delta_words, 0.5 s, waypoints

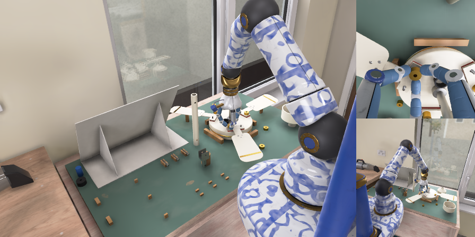R 173 630 960, 1 100 0, -11 0 99, 20, tips 0 -18 145, 16 8 145, -16 10 145. Base. Camera 733, -4 52 85, 100 8 0

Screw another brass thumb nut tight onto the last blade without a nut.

R right 0 ccw 64 close 1t500501500i500500500m500500501 B500500500
